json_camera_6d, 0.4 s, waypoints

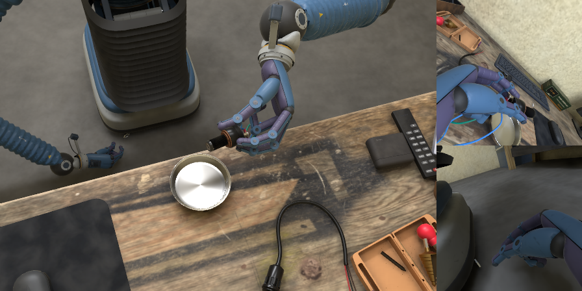R -413 3 1762, 29 -43 86, 92 37 -13, 5, tips 17 28 144, 15 60 142, 6 35 82, -9 31 70. L 26 -25 728, -75 60 -26, -65 -76 11, 27, tips 14 -24 146, 24 -64 143, 6 -68 143, -9 -36 57. Camera 1658, 6 -46 -89
{"right": {"position": [-0.413, 0.003, 1.762], "rotation": [0.262, -0.825, -0.501, 0.919, 0.371, -0.130], "gripper": 0.005, "thumb": [0.017, 0.028, 0.144], "index": [0.015, 0.060, 0.142], "middle": [0.006, 0.035, 0.082], "ring": [-0.009, 0.031, 0.070]}, "left": {"position": [0.026, -0.025, 0.728], "rotation": [0.126, -0.253, -0.959, -0.645, -0.755, 0.115], "gripper": 0.027, "thumb": [0.014, -0.024, 0.146], "index": [0.024, -0.064, 0.143], "middle": [0.006, -0.068, 0.143], "ring": [-0.009, -0.036, 0.057]}}

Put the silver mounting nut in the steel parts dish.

{"right": {"position": [-0.411, -0.015, 1.807], "rotation": [0.265, -0.820, -0.506, 0.917, 0.377, -0.131], "gripper": 0.003, "thumb": [0.015, 0.022, 0.142], "index": [0.015, 0.060, 0.142], "middle": [0.006, 0.035, 0.082], "ring": [-0.009, 0.032, 0.070]}, "left": {"position": [0.026, -0.025, 0.727], "rotation": [0.128, -0.254, -0.959, -0.645, -0.756, 0.114], "gripper": 0.013, "thumb": [0.017, -0.057, 0.141], "index": [0.022, -0.050, 0.137], "middle": [0.005, -0.046, 0.132], "ring": [-0.009, -0.036, 0.057]}}
